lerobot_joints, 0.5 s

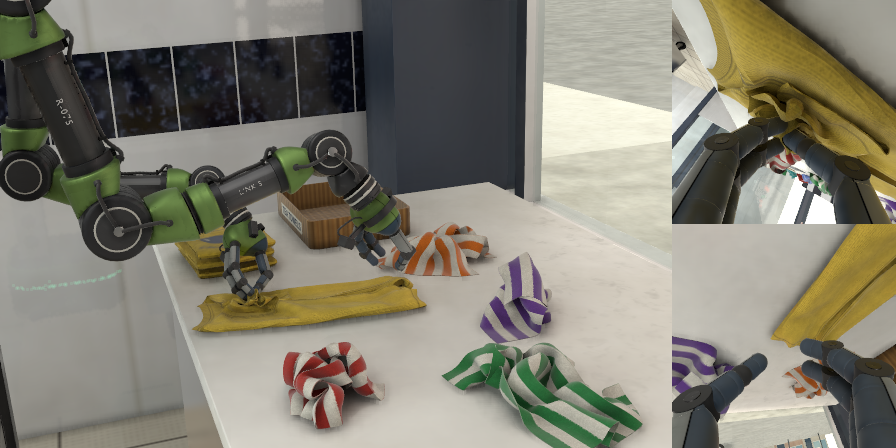R joints -2 7 99 -16 -70 -109, 617 -175 131, 32 38 -87, -55 82 16, 30, tips 0 -24 145, 12 23 146, -12 23 146. L joints -13 -13 100 27 -52 -143, 402 -2 43, -13 -76 -64, 92 15 -37, 0, tips 0 7 146, 12 -5 147, -12 -5 147. Torso joints 721. Base. Camera 135 -1486 644, 27 91 -30, 95 -30 -5
{"right_j1.pos": -2.4, "right_j2.pos": 7.5, "right_j3.pos": 98.9, "right_j4.pos": -16.0, "right_j5.pos": -69.7, "right_j6.pos": -108.6, "right_grip.pos": 24, "right_thumb_x.pos": 0.0, "right_thumb_y.pos": -24.3, "right_thumb_z.pos": 145.1, "right_index_x.pos": 11.5, "right_index_y.pos": 23.1, "right_index_z.pos": 146.2, "right_middle_x.pos": -11.5, "right_middle_y.pos": 23.4, "right_middle_z.pos": 146.4, "left_j1.pos": -12.8, "left_j2.pos": -13.0, "left_j3.pos": 99.8, "left_j4.pos": 27.4, "left_j5.pos": -51.5, "left_j6.pos": -143.1, "left_grip.pos": 0, "left_thumb_x.pos": 0.0, "left_thumb_y.pos": 7.3, "left_thumb_z.pos": 145.7, "left_index_x.pos": 11.5, "left_index_y.pos": -4.8, "left_index_z.pos": 146.6, "left_middle_x.pos": -11.5, "left_middle_y.pos": -5.4, "left_middle_z.pos": 147.3, "t1.pos": 721.4, "forward.pos": 0.0, "left.pos": 0.0, "turn_left.pos": 0.0}

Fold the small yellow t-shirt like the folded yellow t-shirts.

{"right_j1.pos": -2.4, "right_j2.pos": 7.5, "right_j3.pos": 98.9, "right_j4.pos": -16.0, "right_j5.pos": -69.7, "right_j6.pos": -108.6, "right_grip.pos": 24, "right_thumb_x.pos": 0.0, "right_thumb_y.pos": -24.4, "right_thumb_z.pos": 145.0, "right_index_x.pos": 11.5, "right_index_y.pos": 23.2, "right_index_z.pos": 146.2, "right_middle_x.pos": -11.5, "right_middle_y.pos": 23.5, "right_middle_z.pos": 146.3, "left_j1.pos": -11.0, "left_j2.pos": -12.6, "left_j3.pos": 99.1, "left_j4.pos": 28.8, "left_j5.pos": -52.2, "left_j6.pos": -145.2, "left_grip.pos": 0, "left_thumb_x.pos": 0.0, "left_thumb_y.pos": -13.5, "left_thumb_z.pos": 133.7, "left_index_x.pos": 11.5, "left_index_y.pos": 9.5, "left_index_z.pos": 138.7, "left_middle_x.pos": -11.5, "left_middle_y.pos": 11.0, "left_middle_z.pos": 138.2, "t1.pos": 721.4, "forward.pos": 0.0, "left.pos": 0.0, "turn_left.pos": 0.0}
